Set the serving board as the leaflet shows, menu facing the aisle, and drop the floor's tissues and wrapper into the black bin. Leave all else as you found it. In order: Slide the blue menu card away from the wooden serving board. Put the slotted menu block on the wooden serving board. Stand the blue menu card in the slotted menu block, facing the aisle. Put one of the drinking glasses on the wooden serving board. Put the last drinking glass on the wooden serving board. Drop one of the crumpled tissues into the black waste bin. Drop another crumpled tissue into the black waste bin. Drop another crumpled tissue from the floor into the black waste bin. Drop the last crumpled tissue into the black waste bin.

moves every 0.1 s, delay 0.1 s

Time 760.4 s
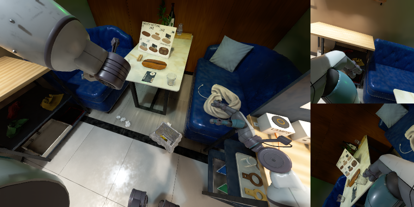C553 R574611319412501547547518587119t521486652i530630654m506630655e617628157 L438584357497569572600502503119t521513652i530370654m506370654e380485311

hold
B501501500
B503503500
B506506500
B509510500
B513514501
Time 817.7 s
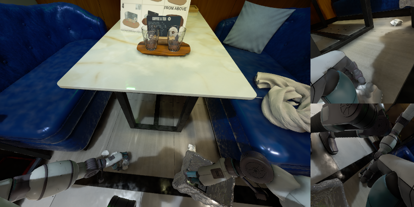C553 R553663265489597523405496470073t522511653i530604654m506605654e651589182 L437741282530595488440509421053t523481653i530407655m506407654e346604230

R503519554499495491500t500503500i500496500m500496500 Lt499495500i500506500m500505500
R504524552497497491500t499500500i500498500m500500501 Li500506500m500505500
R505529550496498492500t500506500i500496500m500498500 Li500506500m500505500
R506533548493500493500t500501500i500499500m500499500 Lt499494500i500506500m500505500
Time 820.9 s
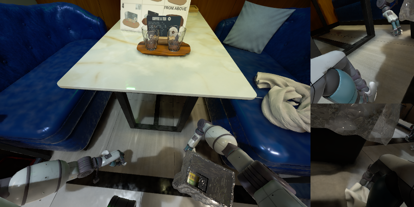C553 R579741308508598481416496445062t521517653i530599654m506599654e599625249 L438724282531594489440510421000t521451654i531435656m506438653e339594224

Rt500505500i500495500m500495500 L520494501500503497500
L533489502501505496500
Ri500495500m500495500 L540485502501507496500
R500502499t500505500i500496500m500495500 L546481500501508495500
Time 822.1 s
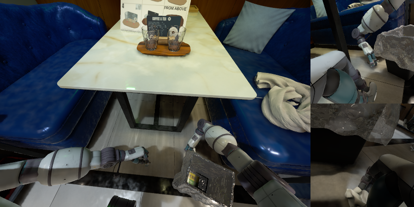C553 R579741308507598480417495445039t522528653i530583654m506590655e599625249 L490695280541589480422522441000t521451654i531435656m506438653e348603246

Ri500496500 L540464495499507498500
Rt500503500i500496500m500495500 L540464495500506498500
Rt500504500i500496500m500495500 L541465493500506498500e517516511
Rt500504500i500496500m500495500 L542466493499506498500e521520512
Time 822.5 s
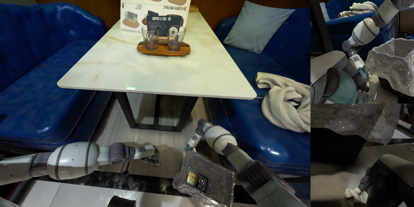C553 R579741308507598481417495445032t522531653i530579654m506587655e599625249 L505682277541588477418524448000t521451654i531435656m506438653e354608252

Rt499504500i500496500m500495500e501498502 L543468493499506499500e525522514
Rt499504500i500495500m500494500 L545472491500506499500
Rt500504500i500495500 L547475490501506499500
Rt500504500i500495500m500494499 L549478488502507499500
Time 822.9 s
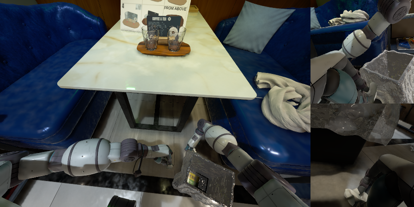C553 R579741308507598480417495445022t521536653i530573655m506584655e599625249 L526669273540588473414525456000t521451654i531435656m506438653e366618258

Rt500504500i500495500m500494499 L549482487502506499500
Rt500504500i500495500 L550486486502506500500
Rt500504500i500495500m500494500 L551490485503506500500
R502499500t500504500i500495500m500495500 L552493485504505500500
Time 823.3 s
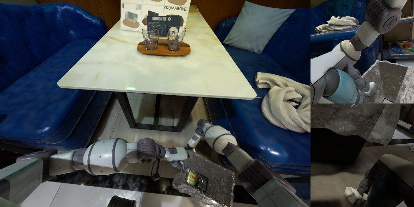C553 R579741308507598480417495445014t522540653i530568655m506582655e599625249 L544664268537589473411527464000t521451654i531435656m506438653e386631263

R502494500t500504500i500494500m500495500 L551496484504505500500
R501485500t500504500i500494499m500494499 L546499484503504501500
R499476500t500504500m500495500 L540501486503504501500
R500470500t500505500m500495500 L529502489503503500500
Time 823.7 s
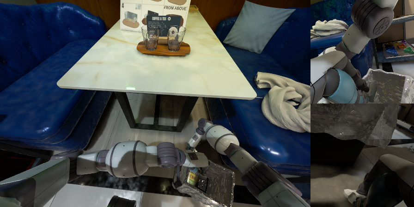C553 R579734308508598481416496445004t521544654i530563655m506573655e604624246 L565664261534591475408527472000t521451654i531435656m506438653e407639264

R500470500m500495500 L520501493
R500475500t500507500m500495500 L510502496
R500482500t500502499i500498499m500495500
R500491500m500495500
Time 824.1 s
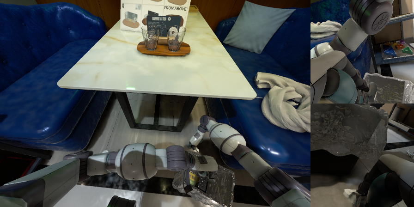C553 R580725308508598481416496445000t521546654i530565655m506568655e611621242 L569664260534591476408528472000t521451654i531435656m506438653e412641264

R500497500i500498499m500495500
Rm500495500
Rm500500499
Rt501509498i499495499m500499499
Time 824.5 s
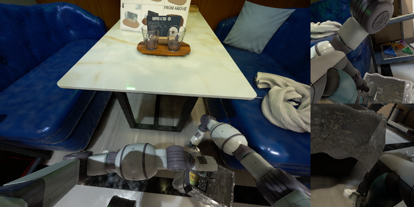C553 R580724308508598481416496445000t521546653i530564655m506564654e611621242 L568664260535591476408528472000t521451654i531435656m506438653e412641263

Rt502515496i499490497m500497498
Rt502519494i499487495m500495498
Rt503520493i499486494m500495498
hold
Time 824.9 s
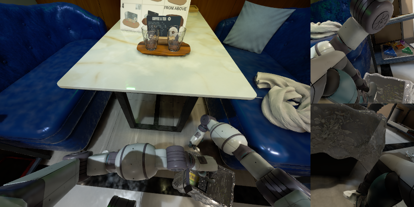C553 R580724308508598480416496445000t521547653i530565655m506562653e611621242 L568664260535591476408528472000t521451654i531435656m506438653e412641263

hold
R501495504500498501500i500485494 L500499500t502485495i498511496m500499500
R502487511501496501500e503492511 Lt501505499i499491501m500483502
R503476521501492500500 L500498500t501522500i499472500m500467502
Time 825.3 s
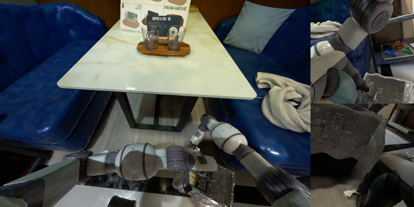C553 R580722310507598481418495443000t521548653i530565655m506562653e612620243 L568664259535591476408528472000t520451653i530434656m506433654e412641263

R505467528502489500500 Lt502529501i500470500m500473501
R505461533502487501500 L498499501501500501500t500529500i500478499m500486499
R507459535502486501500 L494501502t500516499i500488498m500491499
R506457534502484500500 L485503504500499502500t500506499i500494499
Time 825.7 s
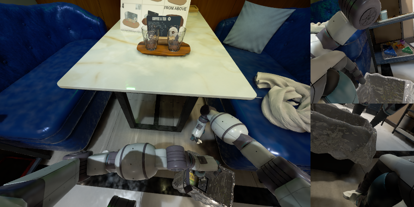C553 R583705325510599487431497427000t521548653i531565655m506561653e612613254 L567664260534591477408527473059t521483653i530403655m506404654e411641264

R507455529503483500500 L475506507500499502500
R508454518504483501500 L465509510500498503500
R509455506506483501500e526476499 L456512513501497505500
R509459490507483501500e538471488 L450514514500496505500
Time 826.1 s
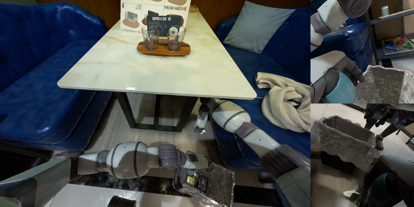C553 R585688331511599495449501414000t521548653i531565655m506561653e617604258 L554667264530593478407523470062t521483653i530401655m506401654e399636263

R508463476508483501500e543473476 L448515515500496505500
R508468463508484502500e544479462 L448517513500496505500
R507472454509484503500 L449518513499496505500
R506476448508485503500 L449519513499495505500
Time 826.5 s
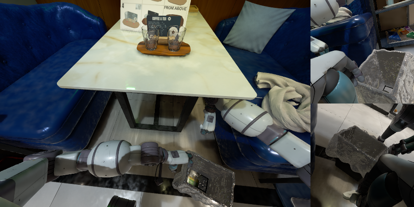C553 R589674319509599510470513405000t521548653i531565655m506561653e635594244 L532674269526594479408517464062t521483653i530401655m506401654e379627261

R504479445507485503500 L449520512498494505500
R501482444506484502500 L449522511498494505500
R498485443505483502500 L449524511498494504500
R494489444504482502500e521481460 L449525510498493504500
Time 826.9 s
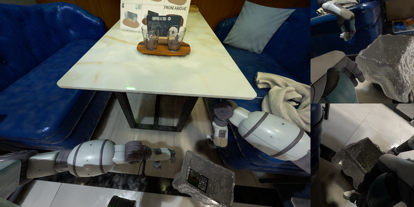C553 R589666296503597522493522403000t521548653i531565655m506562653e648587224 L511683274522595479411510456062t521483653i530401655m506401654e363616257

R492492444502482501500e517482466 L450525509497493504500
R489495445500481501500 L450525509497493503500
R486497447499481500500 L450526510498494503500
R485499451498482500500 L450525509500495504500
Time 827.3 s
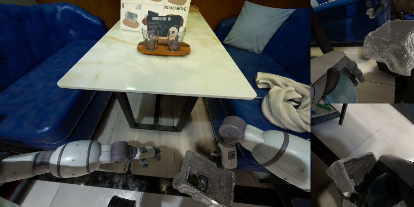C553 R584663271495597524522525406000t521548653i531565655m506562653e654581211 L487695279519595477416504447062t521483653i530401655m506401654e351604253

R485501456498483499500t502518494 L450524509501496504500
R488501465498487499500 L449523509502498504500
R491501474498490500500 L449523509503499504500
R495501485499494500500 L449523510504500504500
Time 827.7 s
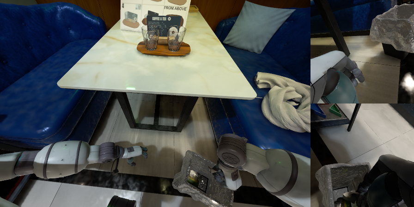C553 R579664258492597521539523411000t521549653i531565655m506562654e655581206 L466704283515597481417502444062t521483653i530401655m506401654e343593251

L449522510505501504500
L449521510506502504500
L449520509507503504500
L449520509508504504500
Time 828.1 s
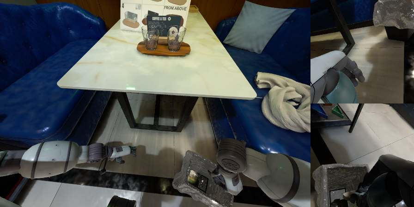C553 R579664257492597521540522411000t521549653i531565655m506562654e655581205 L444713287510599489415502447062t521483653i530401655m506401654e338585250

L449520509508505504500
L449520510508505505500
R500500500 L449521510508505505500
L454526508507504504500
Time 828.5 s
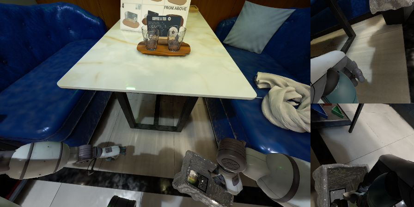C553 R579664257492597521540522411000t521549653i531565655m506562654e655581205 L426720291504600499412503453062t521483653i530401655m506401654e335579248

L464534507506503503500
L479538503504502502500
L491537501
L498531500
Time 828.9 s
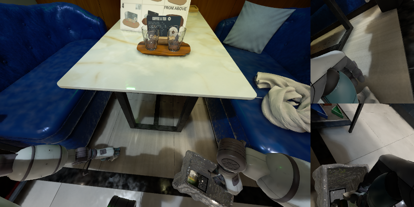C553 R579664257492597521540522411000t521549653i531565655m506562654e655581205 L415735293501600505410503456062t521483653i530401655m506401654e338586247

L501524500
L500515500
hold
hold
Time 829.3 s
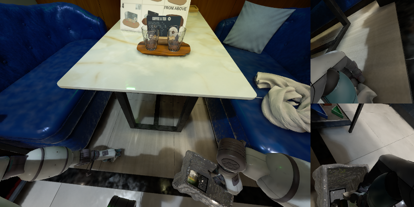C553 R579664257492597521540522411000t521549653i531565655m506562654e655581206 L415741293501600505410503456061t522482653i530401655m506401654e341591248

Lt499501500
hold
hold
Lt499502501
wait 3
Lt499502500
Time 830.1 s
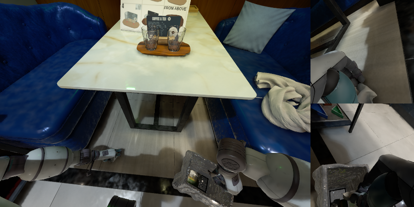C553 R579664257492597521540522411000t521549653i531565655m506562654e655581205 L415741293500600504411502455062t522483653i530401655m506401654e341591248

hold
hold
hold
hold
hold
hold
Lt499503500
hold
hold
hold
Lt498503499
hold
hold
hold
hold
Lt499503501
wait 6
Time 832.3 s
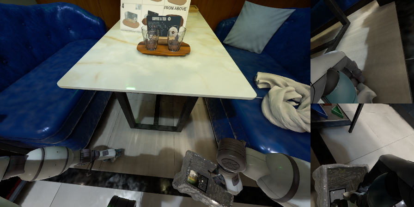C553 R579664257492597521540522411000t521549653i531565655m506562654e655581205 L415741293500600504411502455062t521483653i530401655m506401654e341591248

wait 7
R500499500t502516494i498486495m501497498 Lt499499500i500503500m500502500
Rt501502498i499501499m500509501 L499502500t500496500i500505500m500505500
R500498500t500480501i499519501m500524502 Li500505500
Rt501468501i500532499m500537502 Lt500495500i500505500m500505500
R503499502500501499500i500529499m500527500 Li500505500m500505500
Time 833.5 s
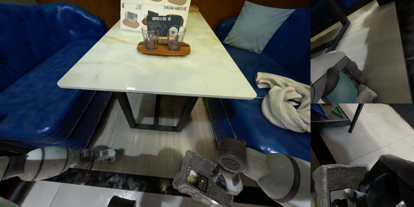C553 R579663257492597521540522411042t521527654i530588656m506591656e655581205 L415741293500600504411502455055t522481653i530407655m506407654e341591248

R507500505500502499500i500517499m500515499 Li500506500m500505500
R516500511500505497500i500507499 L501503501t500495500i500506500m500505500
R525500517500507495500t500499499i500503500 Li500506500m500505500
R534500523500510494500 Lt500494500i500506500m500505500
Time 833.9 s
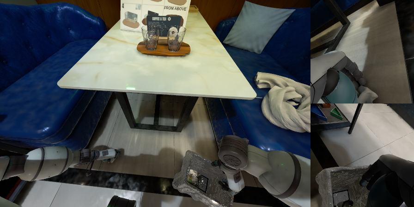C553 R585663261497598521535521409062t521517654i530599654m506599655e655580206 L415741293500600504410502455050t522482653i530410655m506412654e341591248

R540500528500512492500e503491506 L500503500i500507499m500505500
R544500530500513491500 Lt500493500i500508499m500505500
R544500531500513491500 Lt499493499i500507499m500505500
R541500528500512492500 Lt499493500i500505500m500505500
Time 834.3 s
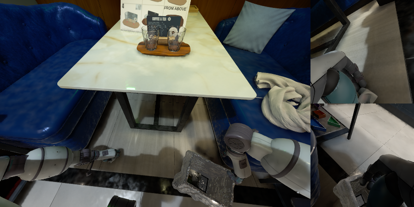C553 R605663275513597520518517403062t521517653i530599655m506599655e656577208 L415741293500600504410502455040t522480653i530419654m506419654e341591248

R536499525501510493500 Li500504500m500505500
R527500519501508494500 Lt500492500i500504500m500505500
R518500513500505496500 Lt500491499i500504500m500505500
R509500506500503498500 Lt500490499i500504500m500505500
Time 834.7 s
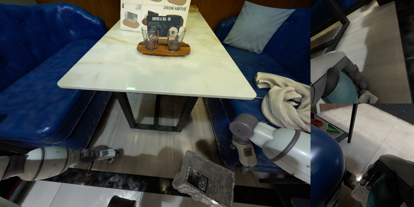C553 R615663281521596518510517402062t521517653i530599655m506599655e656577211 L415741293500600504410501455035t522479654i530423654m506425654e341591248

Lt499490499i500504500m500505500
R500500500 Lt500490499i500505500m500505500
Li500505500m500505500
Lt500490500i500505500m500505500
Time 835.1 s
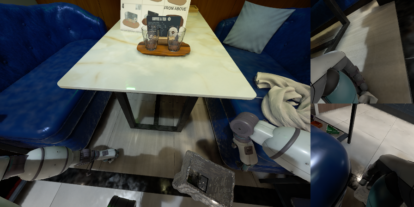C553 R616663282522596518509517402062t521517653i530599655m506599655e656577211 L415741293500600504410502455024t521474653i530428655m506431655e341591248

L501502500t500491500i500506500m500505500
L500499500t500492500i500506500m500505500
L501495500t500490500i500507500m500505500
L501485500t500491499i500507499
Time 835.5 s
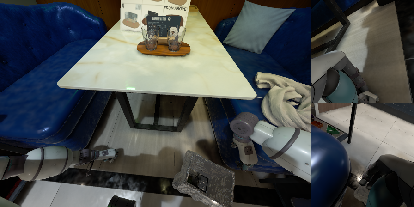C553 R616663282522596518509517402062t521517653i530599655m506599655e656577211 L415740293501600505410503456007t522463654i530435656m506438655e341591247

L500476501t500492500m500503500
L499470500t500493500
L501469500t500494500
L500475500t500492499
